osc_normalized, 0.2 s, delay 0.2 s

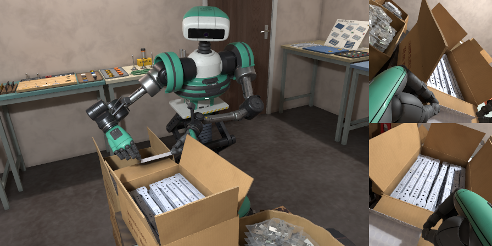R 451 -502 945, 3 41 -91, 100 2 4, 0, tips 14 41 125, 17 51 125, 6 44 64, -10 42 58, -22 42 52. L 447 -360 923, 15 -97 -21, -98 -18 11, 0, tips 17 -43 124, 18 -52 126, 7 -45 63, -10 -43 56, -22 -42 51. Base. Camera 1391 -742 1483, -83 38 -40, 44 90 -5

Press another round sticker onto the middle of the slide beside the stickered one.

[0.167, 0.083, 0.013, -0.112, 0.031, 0.083, 1.00, 0.000, 0.000, 0.000, 0.000, 0.000, 0.000, 0.000, 0.000, 0.000, 0.000, 0.000, 0.000, 0.000, 0.000, 0.000, 0.000, 0.000, 0.000, 0.000, 0.000, 0.000, 1.00, 0.000, 0.000, 0.000, 0.000, 0.000, 0.000, 0.000, 0.000, 0.000, 0.000, 0.000, 0.000, 0.000, 0.000, 0.000, 0.000, 0.000, 0.000]
